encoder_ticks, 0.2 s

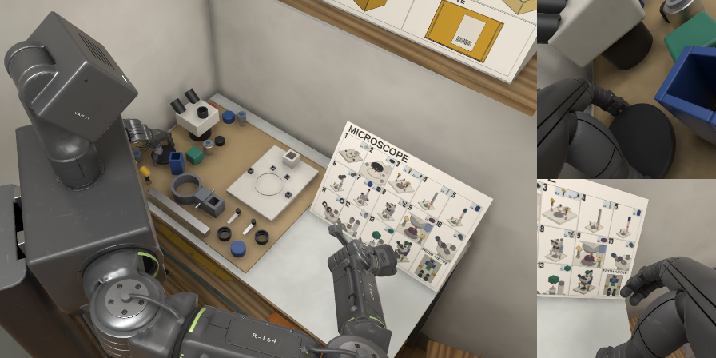R joints 84 39 -115 102 34 -41 102, 550 -92 270, 0 31 -95, 100 -1 0, 55, tips 13 6 104, 20 73 105, 5 73 106, -8 34 55, -18 32 50. L joints -35 42 9 67 21 -14 50, 207 607 22, -1 0 -100, -71 -71 1, 81, tips 12 10 103, 20 -86 105, 5 -89 106, -8 -34 55, -18 -33 50. Torso joints 928. Base. Camera 149 -554 1278, 21 59 -78, 94 -34 0
3006,2495,742,3210,2437,1582,3206,55,13,6,104,20,73,105,5,73,106,-8,34,55,-18,32,50,1653,2531,2149,2806,2290,1883,2611,81,12,10,103,20,-86,105,5,-89,106,-8,-34,55,-18,-33,50,928,0,0,2048

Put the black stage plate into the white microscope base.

3006,2495,742,3210,2437,1582,3206,55,13,5,104,20,73,105,5,73,106,-8,34,55,-18,33,50,1653,2531,2149,2807,2290,1883,2611,71,13,1,104,20,-82,105,5,-84,106,-8,-34,55,-18,-33,50,928,0,0,2048
